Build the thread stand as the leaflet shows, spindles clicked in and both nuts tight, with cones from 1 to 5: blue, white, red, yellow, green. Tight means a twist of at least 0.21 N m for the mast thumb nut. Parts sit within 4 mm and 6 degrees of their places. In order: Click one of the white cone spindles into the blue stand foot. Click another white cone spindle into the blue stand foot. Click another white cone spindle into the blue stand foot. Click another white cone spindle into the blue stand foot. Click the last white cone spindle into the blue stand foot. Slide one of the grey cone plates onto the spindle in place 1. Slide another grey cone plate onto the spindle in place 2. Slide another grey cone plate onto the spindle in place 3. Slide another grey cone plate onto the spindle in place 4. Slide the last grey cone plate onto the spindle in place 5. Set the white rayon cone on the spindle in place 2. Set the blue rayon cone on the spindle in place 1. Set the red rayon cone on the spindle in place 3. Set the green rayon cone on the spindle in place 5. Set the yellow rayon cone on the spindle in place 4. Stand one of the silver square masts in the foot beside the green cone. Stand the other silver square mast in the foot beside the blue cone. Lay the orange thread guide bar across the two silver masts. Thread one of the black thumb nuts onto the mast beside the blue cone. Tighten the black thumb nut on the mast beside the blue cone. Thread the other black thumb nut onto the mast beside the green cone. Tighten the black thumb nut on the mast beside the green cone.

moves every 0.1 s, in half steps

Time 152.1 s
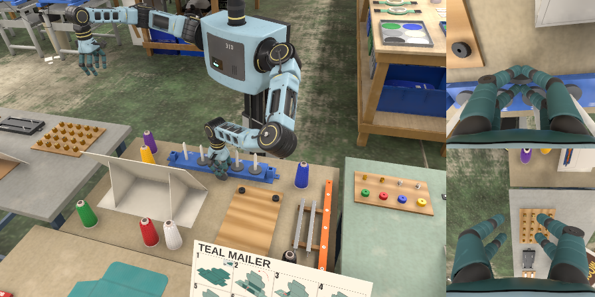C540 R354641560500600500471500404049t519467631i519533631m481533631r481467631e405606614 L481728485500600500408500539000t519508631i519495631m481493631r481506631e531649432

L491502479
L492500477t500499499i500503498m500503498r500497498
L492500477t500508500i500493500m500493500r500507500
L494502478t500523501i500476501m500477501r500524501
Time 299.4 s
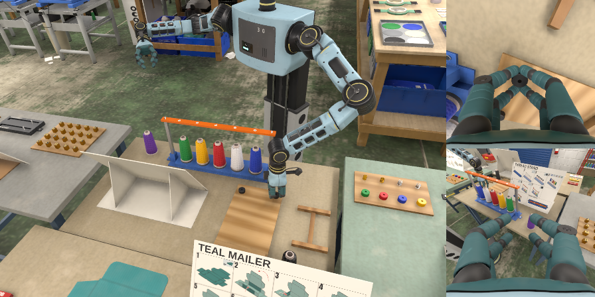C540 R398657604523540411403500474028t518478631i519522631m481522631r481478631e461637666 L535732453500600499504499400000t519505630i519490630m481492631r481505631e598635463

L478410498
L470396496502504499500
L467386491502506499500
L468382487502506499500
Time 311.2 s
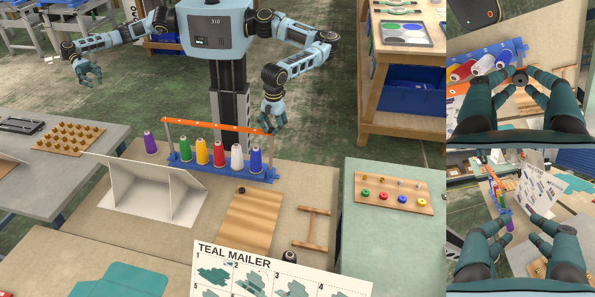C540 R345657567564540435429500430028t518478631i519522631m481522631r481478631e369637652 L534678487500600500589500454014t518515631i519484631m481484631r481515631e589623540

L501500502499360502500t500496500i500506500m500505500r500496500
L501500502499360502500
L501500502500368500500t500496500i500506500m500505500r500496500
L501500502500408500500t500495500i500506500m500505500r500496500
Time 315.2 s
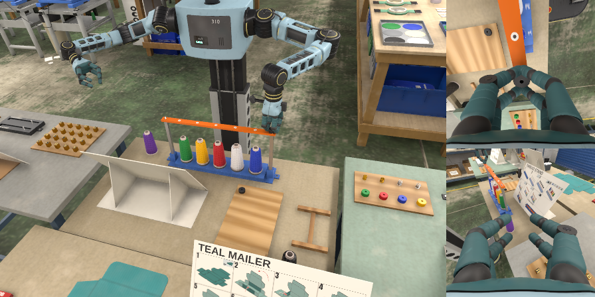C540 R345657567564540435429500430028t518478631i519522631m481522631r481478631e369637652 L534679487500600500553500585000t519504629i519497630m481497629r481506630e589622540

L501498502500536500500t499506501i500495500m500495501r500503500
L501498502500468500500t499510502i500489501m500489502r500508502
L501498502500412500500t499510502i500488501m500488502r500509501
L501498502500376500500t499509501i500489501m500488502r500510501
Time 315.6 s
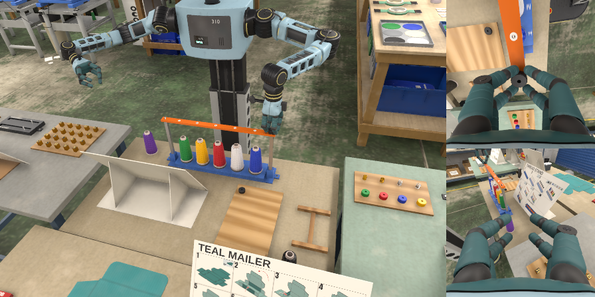C540 R345657567564540435429500430028t518478631i519522631m481522631r481478631e369637652 L534679487500600500534500594010t518514631i519488631m481487631r481513631e589622540

L501498502500364500500t500504500i500491500m500492500r500505500
L501500502500360500500t500501500i500497500m500498500r500501500
L502500501500360500500t500499500i500501500m500501500e502496501
L502500501500360500500
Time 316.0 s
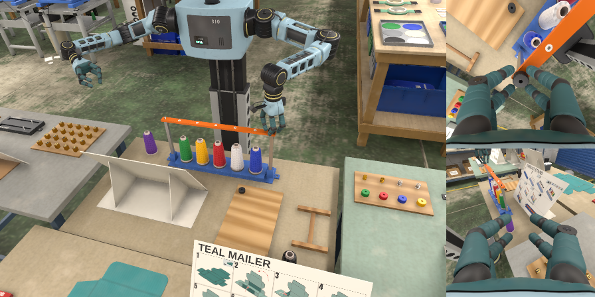C540 R345657567564540435429500430028t518478631i519522631m481522631r481478631e369637652 L534679487500600500453500588016t518516631i519483631m481483631r481515631e589622540

L504498501500362500500m500502500
L501498502500362500500
L501500502500362500500
L501500502500362500500
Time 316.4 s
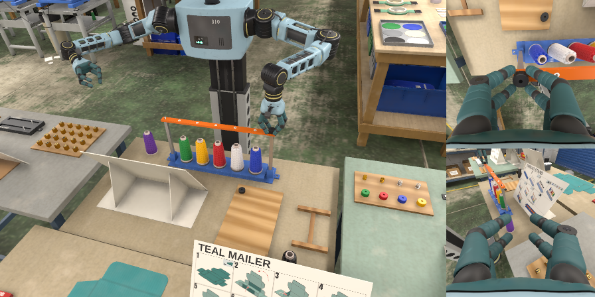C540 R345657567564540435429500430028t518478631i519522631m481522631r481478631e369637652 L534679487500600501403500525015t518515631i519485631m481485631r481515631e589622539

L501500502500360500500
L501500502498360499500
L501498502498360499500
L501500502500362500500
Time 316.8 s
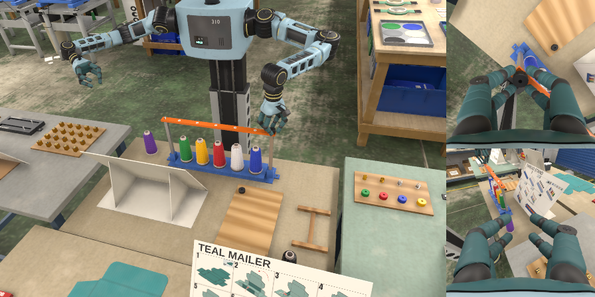C540 R345657567564540435429500430028t518478631i519522631m481522631r481478631e369637652 L534679487500600500416500445015t518515631i519485631m481485631r481515631e589623540

L501500502500362500500
L502500501500362500500e499496498
L502498501500362500500
L502498501500362500500
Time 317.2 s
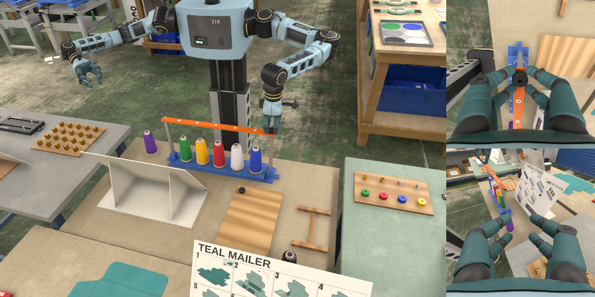C540 R345657567564540435429500430028t518478631i519522631m481522631r481478631e369637652 L534679487500600500484500401015t518515631i519485631m481485631r481515631e589622540

L501500502500360500500
L501500502500360500500
L501500502499360502500
L501500502499362502500
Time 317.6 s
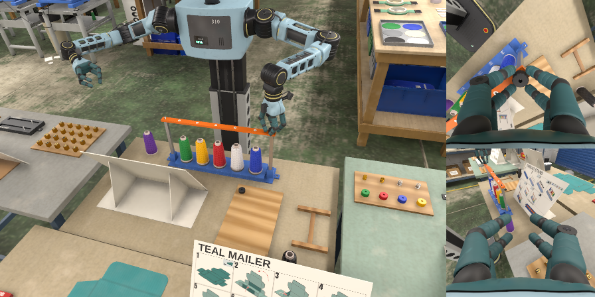C540 R345657567564540435429500430028t518478631i519522631m481522631r481478631e369637652 L534679487500600500563500422015t518515631i519485631m481485631r481515631e589623540

L502498501499362502500
L501500502502362501500
L502500501502362501500t500495500i500505500m500505500r500495500
L502500501500362500500
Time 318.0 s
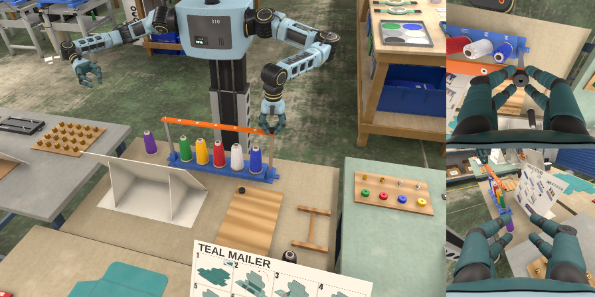C540 R345657567564540435429500430028t518478631i519522631m481522631r481478631e369637652 L534679487500600500600500493011t518513631i519486631m481487631r481513631e589624540

L504498501500368500500t500495500i500505500m500505500e502494501
L503498503500406500500t500495500i500505500m500505500r500495500
Lt500495500i500505500m500505500r500495500
L501500502t500499500i500505500m500501500r500495500
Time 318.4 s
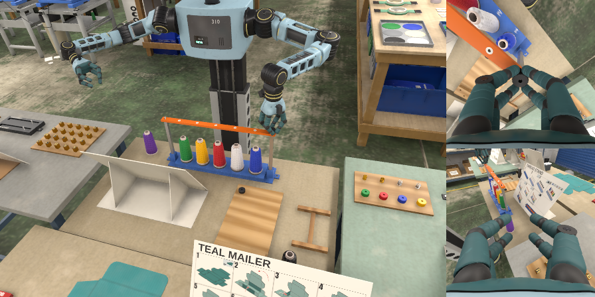C540 R345657567564540435429500430028t518478631i519522631m481522631r481478631e369637652 L534679487500600500590500543001t518509632i519491632m481490632r481509631e589623540

Lt500498499i500502499m500503499r500499499
Lt500494498i500507497m500508497r500494497
L502500501499508502500t500490496i500512494m500513494r500489494
L502500501499546502500t500489496i500514494m500515493r500486494
L501498502500590500500i500513494
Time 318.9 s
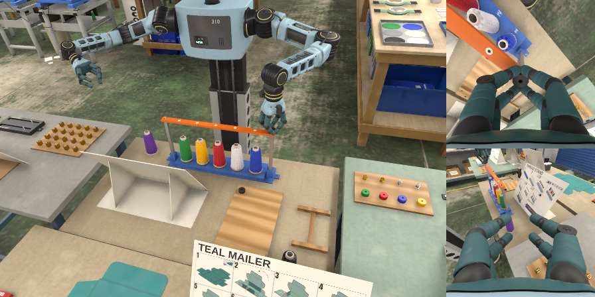C540 R345657567564540435429500430028t518478631i519522631m481522631r481478631e369637652 L534679487500600500593500537000t519506631i519493631m481493631r481506630e589623540

L501498502500624500500t500492496
L501498502498636499500m500513494
L502498501498638499500
L501498502498638499500
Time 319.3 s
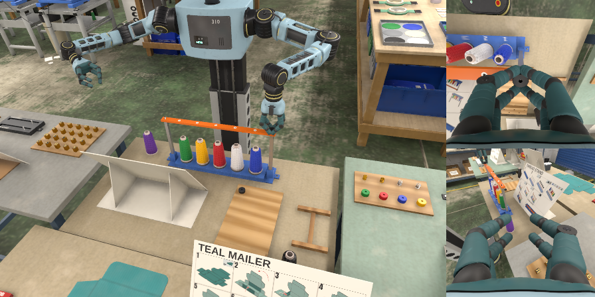C540 R345657567564540435429500430028t518478631i519522631m481522631r481478631e369637652 L534679487500600500593500462000t519505630i519493631m481494631r481506630e589623540

L501498502500640500500
L501498502500640500500
L501498502500640500500
L501498502498638499500
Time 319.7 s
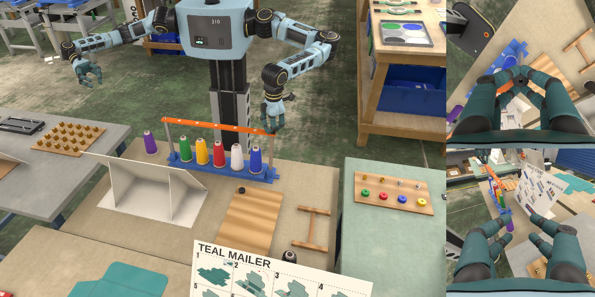C540 R345657567564540435429500430028t518478631i519522631m481522631r481478631e369637652 L534679487500600500534500406000t519505630i519493631m481494631r481506630e589623540

L501498502498638499500
L501498502498640499500
L501498502500640500500e501490498
L502498501500640500500
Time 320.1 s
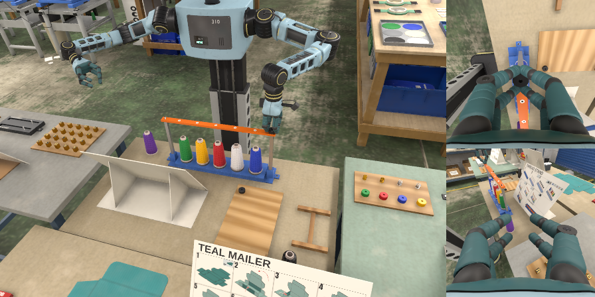C540 R345657567564540435429500430028t518478631i519522631m481522631r481478631e369637652 L534679487500600500453500412000t519505630i519494631m481494631r481506630e589623540

L502498501500638500500
L502498501498638499500
L501498502498640499500
L501498502498640499500
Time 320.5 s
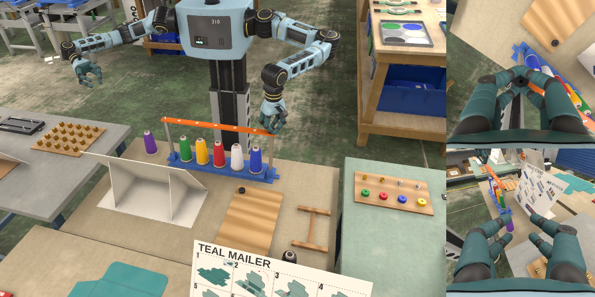C540 R345657567564540435429500430028t518478631i519522631m481522631r481478631e369637652 L534679487500600500403500475000t519502629i519496630m481494631r481506630e589622540

L501498502500640500500
L502498501500638500500
L502498501500640500500
L501498502500640500500
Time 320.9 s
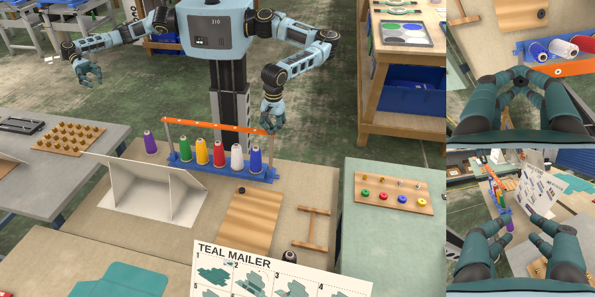C540 R345657567564540435429500430028t518478631i519522631m481522631r481478631e369637652 L534679487500600500416500555000t520502629i519496630m481494631r481506630e589622540

L501498502500640500500
L501498502500638500500
L501498502499638502500
L501498502499640502500
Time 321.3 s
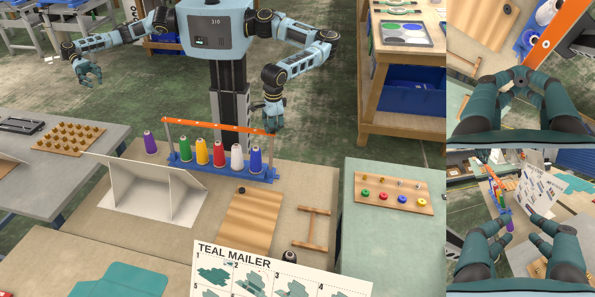C540 R345657567564540435429500430028t518478631i519522631m481522631r481478631e369637652 L534679487500600500484500599000t520502629i519496630m481494631r481506631e589622540

L501498502500640500500
L501498502500632500500m500512494
L501498502500592500500t499500500i500505497m500507496r500493496
L501498502500538500500t499507501i500496499m500498499r500502499e499494498
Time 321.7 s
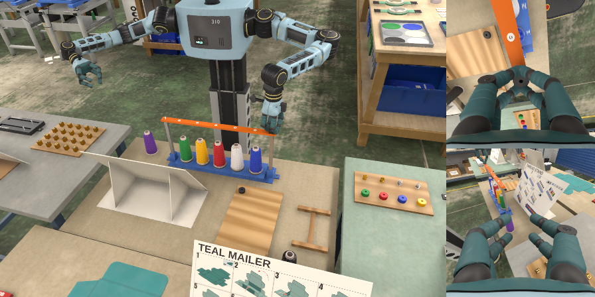C540 R345657567564540435429500430028t518478631i519522631m481522631r481478631e369637652 L534679487500600500557500582000t520502629i519496630m481494631r481506631e589622540

L501498502500468500500t499512502i500490501m500492500r500508500
L501498502500412500500t499513502i500489501m500491501r500509501
L501498502500376500500t499511502i500489502m500491501r500508501
L501498502500364500500t499508501i500495501m500496501r500507501
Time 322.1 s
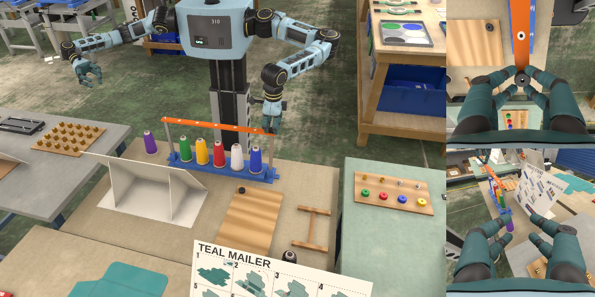C540 R345657567564540435429500430028t518478631i519522631m481522631r481478631e369637652 L534679487500600500524500597013t519515631i519486631m481486631r481514631e589622540

L502498501500360500500t500502500i500499500r500503500
L502500501500360500500t500499500r500499500
L502500501500360500500t500497500r500498500
L501500502500362500500
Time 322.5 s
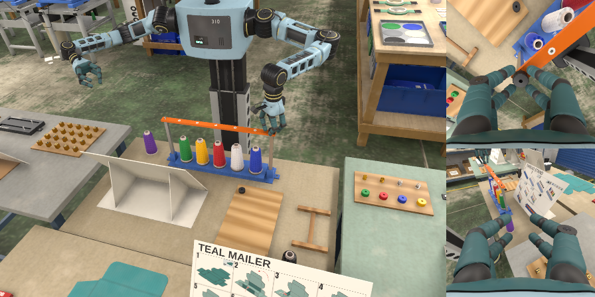C540 R345657567564540435429500430028t518478631i519522631m481522631r481478631e369637652 L534679487500600500444500583016t518516631i519484631m481485631r481516631e589622539

L501498502499362502500
L501500502500362500500e502494501
L501500502500362500500
L502500501500362500500
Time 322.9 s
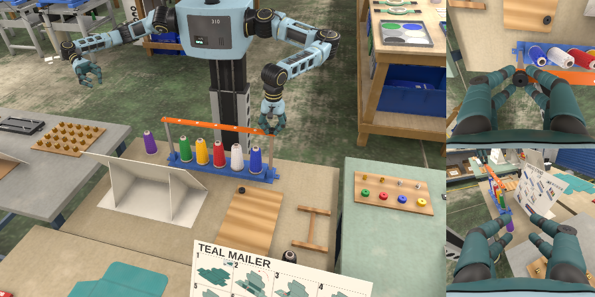C540 R345657567564540435429500430028t518478631i519522631m481522631r481478631e369637652 L534679487500600500401500515015t518515631i519484631m481485632r481515631e589622540

L501500502500360500500
L501498502500360500500
L501498502500360500500
L502498501500362500500
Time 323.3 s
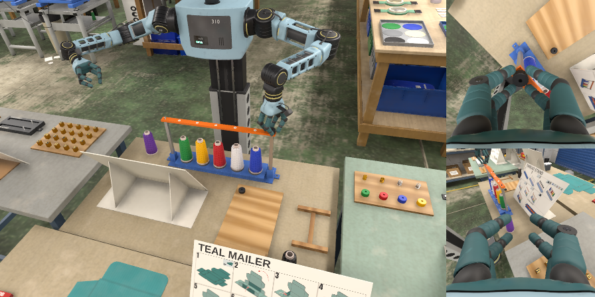C540 R345657567564540435429500430028t518478631i519522631m481522631r481478631e369637652 L533679487500600500423500437015t518515631i519484631m481485632r481515631e589622540

L502500501500362500500
L501500502500362500500
L501500502500362500500
L501498502500362500500
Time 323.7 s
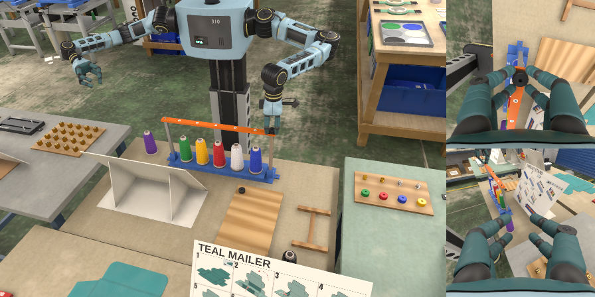C540 R345657567564540435429500430028t518478631i519522631m481522631r481478631e369637652 L534679487500600500494500400015t518515631i519484631m481485632r481515631e589623540

L501500502502360501500
L501500502502360501500
L502500501502360501500e499498498
L502498501500362500500
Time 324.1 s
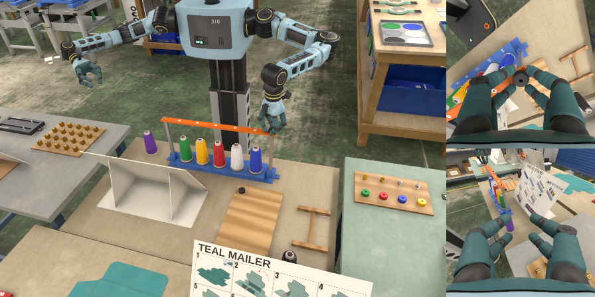C540 R345657567564540435429500430028t518478631i519522631m481522631r481478631e369637652 L533679487500600500570500429015t518515631i519484631m481485632r481515631e589623540

L502498501500362500500
L501500502500362500500t500495500i500505500m500506500r500495500
L501500502500362500500
L501500502500368500500t500494500m500506500r500495500
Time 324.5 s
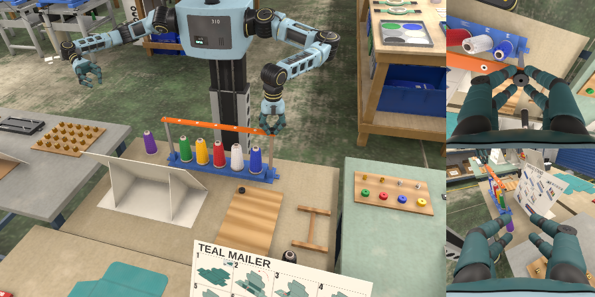C540 R345657567564540435429500430028t518478631i519522631m481522631r481478631e369637652 L533679487500600500600500504008t518512631i519487631m481488632r481512631e589623540

L502500501499406502500t500494500i500505500m500506500r500495500
Lt500494500i500505500m500506500r500495500
Lt500500499m500501499r500495500
L503500503500498500500t500501499i500505500r500495500
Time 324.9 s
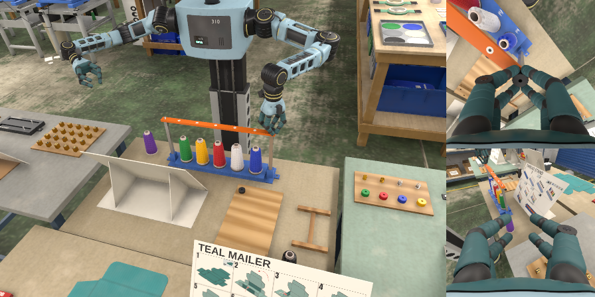C540 R345657567564540435429500430028t518478631i519522631m481522631r481478631e369637652 L533679487500600500590500544001t518508632i519491631m481491632r481508632e589624540

Lt500495498i500504498m500507497r500496498
L501500502500508500500t500490497i500508496m500513495r500492496
L501500502500546500500t500488495i500512493m500517493r500488493
L501498502500590500500t500490496r500487493
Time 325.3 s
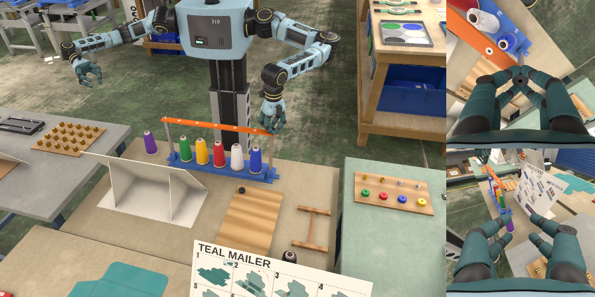C540 R345657567564540435429500430028t518478631i519522631m481522631r481478631e369637652 L534679487500600500593500537000t519506631i519493631m481493631r481506631e589624540

L501498502500624500500i500512494
L502498501500636500500r500488494
L502498501500640500500e501492498
L501498502498640499500
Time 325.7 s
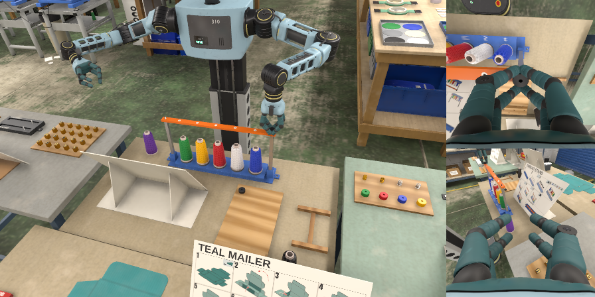C540 R345657567564540435429500430028t518478631i519522631m481522631r481478631e369637652 L534679487500600500593500462000t519505631i519492631m481495631r481507631e589624540

L501498502498640499500
L501498502498638499500
L501498502500638500500
L501498502500638500500
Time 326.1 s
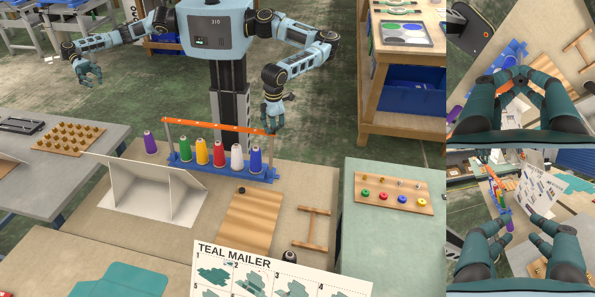C540 R345657567564540435429500430028t518478631i519522631m481522631r481478631e369637652 L534679487500600500535500406000t519505630i519492631m481495631r481507631e589623540

L502498501500640500500
L502498501498640499500
L502498501498640499500
L501498502498640499500
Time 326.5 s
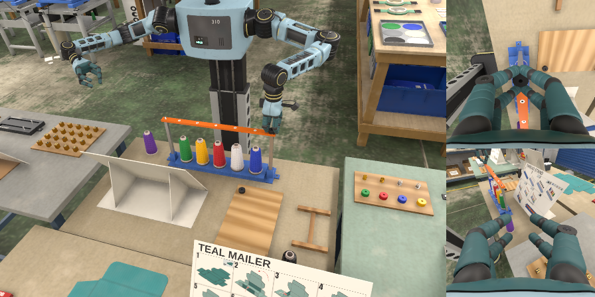C540 R345657567564540435429500430028t518478631i519522631m481522631r481478631e369637652 L534679487500600500453500411000t519505630i519492631m481495631r481507631e589623540

L501498502500640500500
L501498502500640500500
L501498502500638500500e499494498
L501498502500638500500
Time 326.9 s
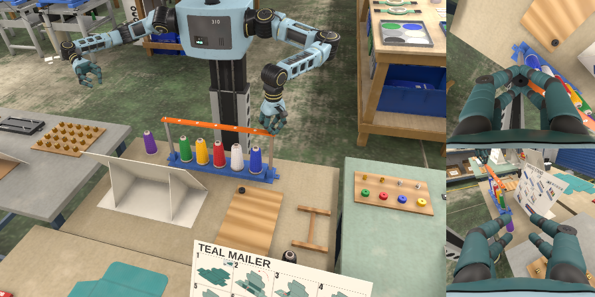C540 R345657567564540435429500430028t518478631i519522631m481522631r481478631e369637652 L534679487500600500403500475000t519505630i519492631m481495631r481507631e589623540

L501498502500638500500
L502498501500640500500
L502498501499640502500
L502496501499640502500
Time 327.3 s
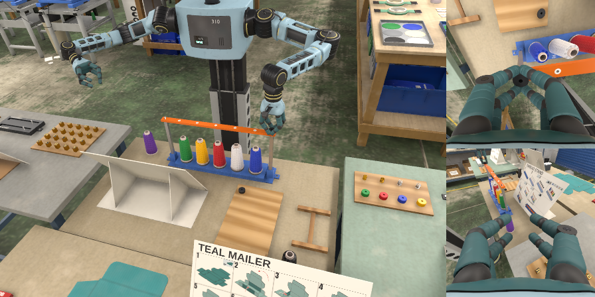C540 R345657567564540435429500430028t518478631i519522631m481522631r481478631e369637652 L534679487500600500416500555000t519505630i519492631m481495631r481507631e589622540

L501496502499638502500
L501498502498638499500
L501498502498640499500
L501498502500640500500
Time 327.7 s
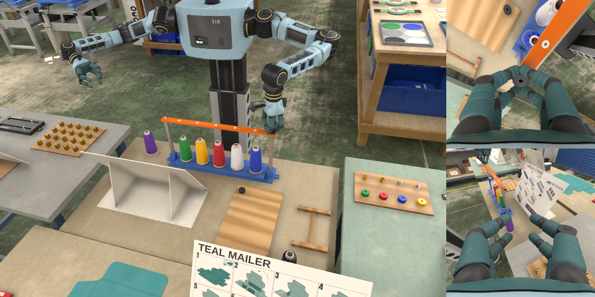C540 R345657567564540435429500430028t518478631i519522631m481522631r481478631e369637652 L534679487500600500484500599000t519505630i519492631m481495631r481507631e589622540

L501498502500640500500e501490498
L502498501500632500500m500512494
L502498501500592500500t499497498i500508496m500507496r500492496
L501496502500538500500t499505500i500499499m500497499r500501499
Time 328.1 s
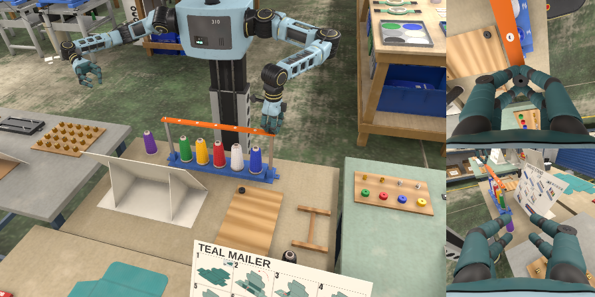C540 R345657567564540435429500430028t518478631i519522631m481522631r481478631e369637652 L534679487500600500557500582000t519505631i519492631m481495631r481507631e589621540

L501496502500466500500t499510500i500493500m500490500r500507500
L501498502500412500500t499510500i500492500m500490500r500507500
L501498502500376500500t499508501i500492501m500490501r500507500
L501500502500364500500t500503501i500497501m500495501r500504500
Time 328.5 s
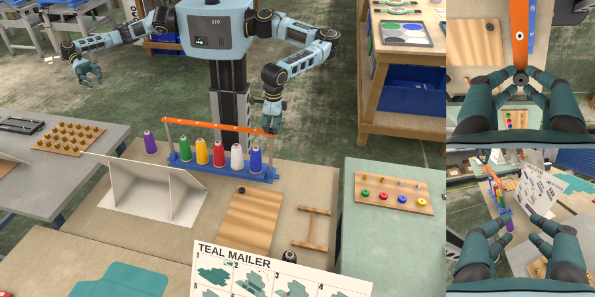C540 R345657567564540435429500430028t518478631i519522631m481522631r481478631e369637652 L534679487500600500524500597014t518515631i519485631m481486631r481514631e589621540

L501500502500362500500m500499500
L501500502499362502500t500499500
L501500502499360502500m500501500
L502498501500360500500
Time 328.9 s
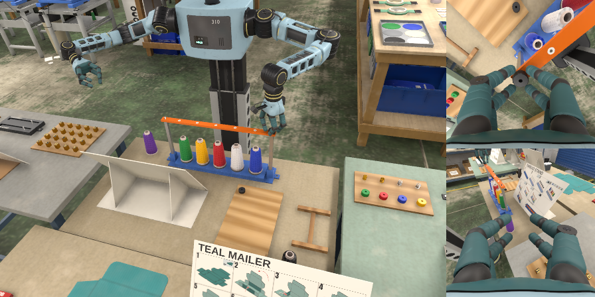C540 R345657567564540435429500430028t518478631i519522631m481522631r481478631e369637652 L534679487500600500444500583015t518516631i519484631m481484631r481516631e589622540

L502498501500360500500
L502500501500362500500
L503500503500362500500r500499500
L503500503500362500500
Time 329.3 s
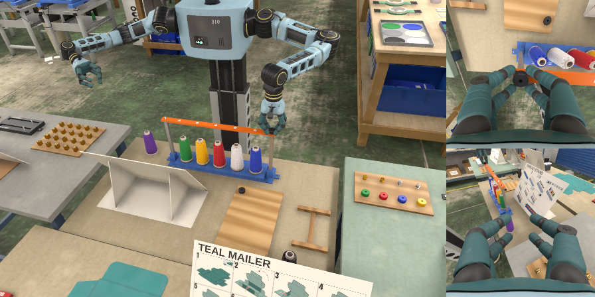C540 R345657567564540435429500430028t518478631i519522631m481522631r481478631e369637652 L534679487500600500401500515015t518515631i519485631m481485631r481516631e589622540

L501498502500362500500
L501500502500362500500e499496498
L501500502500360500500
L502500501500360500500
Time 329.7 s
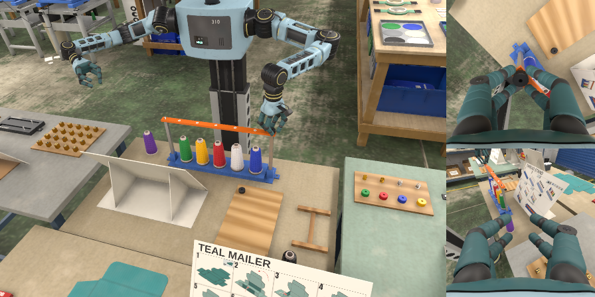C540 R345657567564540435429500430028t518478631i519522631m481522631r481478631e369637652 L534679487500600500422500437015t518515631i519485631m481485631r481515631e589622540

L502498501500360500500
L501500502500362500500
L501498502500362500500
L501500502500362500500
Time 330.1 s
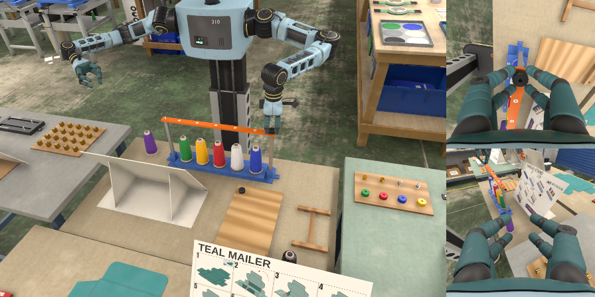C540 R345657567564540435429500430028t518478631i519522631m481522631r481478631e369637652 L534679487500600500495500400015t518515631i519485631m481485631r481515631e589623540

L501500502500362500500
L501500502500362500500
L502498501499360502500
L502500501499360502500
